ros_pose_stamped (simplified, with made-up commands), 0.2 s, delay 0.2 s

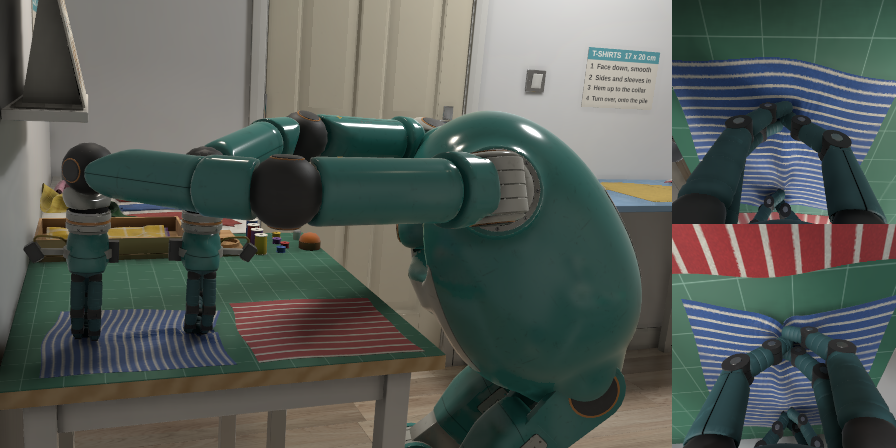R 513 214 15, 3 3 -100, -23 97 2, 0, tips 0 2 143, 12 6 143, -12 -3 145. L 667 247 16, 3 2 -100, 22 -98 -1, 0, tips 0 4 144, 12 1 146, -12 -8 146. Base. Camera 394 1240 412, -8 -97 -22, -100 7 6
right_pose: {position: {x: 0.5132, y: 0.2141, z: 0.0151}, orientation: {x: -0.114, y: 0.993, z: 0.013, w: 0.016}}
right_gripper: {position: 0.0000}
right_thumb: {thumb_x: 0.0000, thumb_y: 0.0016, thumb_z: 0.1426}
right_index: {index_x: 0.0115, index_y: 0.0057, index_z: 0.1430}
right_middle: {middle_x: -0.0115, middle_y: -0.0031, middle_z: 0.1450}
left_pose: {position: {x: 0.6668, y: 0.2471, z: 0.0165}, orientation: {x: -0.994, y: -0.109, z: -0.015, w: 0.008}}
left_gripper: {position: 0.0000}
left_thumb: {thumb_x: 0.0000, thumb_y: 0.0040, thumb_z: 0.1441}
left_index: {index_x: 0.0115, index_y: 0.0010, index_z: 0.1462}
left_middle: {middle_x: -0.0115, middle_y: -0.0082, middle_z: 0.1457}
base: {forward: 0.0000, left: 0.0000, turn_left: 0.000}

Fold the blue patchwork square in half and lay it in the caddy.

right_pose: {position: {x: 0.5130, y: 0.2140, z: 0.0139}, orientation: {x: -0.114, y: 0.993, z: 0.013, w: 0.015}}
right_thumb: {thumb_x: 0.0000, thumb_y: 0.0199, thumb_z: 0.1300}
right_index: {index_x: 0.0115, index_y: -0.0040, index_z: 0.1385}
right_middle: {middle_x: -0.0115, middle_y: -0.0193, middle_z: 0.1356}
left_pose: {position: {x: 0.6669, y: 0.2483, z: 0.0143}, orientation: {x: -0.994, y: -0.110, z: -0.014, w: 0.008}}
left_thumb: {thumb_x: 0.0000, thumb_y: 0.0020, thumb_z: 0.1451}
left_index: {index_x: 0.0115, index_y: 0.0001, index_z: 0.1467}
left_middle: {middle_x: -0.0115, middle_y: -0.0019, middle_z: 0.1466}
base: {forward: 0.0000, left: -0.0002, turn_left: 0.000}
